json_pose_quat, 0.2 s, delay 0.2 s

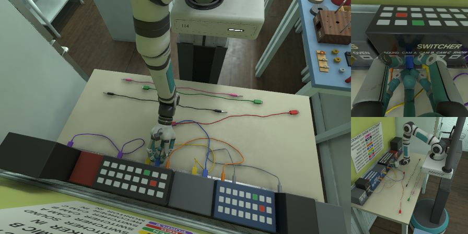R 616 -80 61, 84 -3 -54, -45 -60 -66, 23, tips 0 -28 146, 27 -9 147, 4 9 145, 12 -17 93, -9 0 144. Base. Camera 708 60 735, -39 -15 -91, -22 97 -7
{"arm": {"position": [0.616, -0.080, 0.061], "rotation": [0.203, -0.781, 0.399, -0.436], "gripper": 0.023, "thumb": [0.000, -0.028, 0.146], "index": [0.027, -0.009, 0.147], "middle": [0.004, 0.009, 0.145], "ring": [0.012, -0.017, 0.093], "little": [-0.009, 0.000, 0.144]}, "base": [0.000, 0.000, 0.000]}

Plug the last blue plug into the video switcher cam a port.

{"arm": {"position": [0.619, -0.081, 0.061], "rotation": [0.205, -0.779, 0.397, -0.441], "gripper": 0.008, "thumb": [0.000, -0.028, 0.147], "index": [0.027, -0.009, 0.146], "middle": [0.000, 0.001, 0.140], "little": [-0.001, 0.001, 0.140]}}
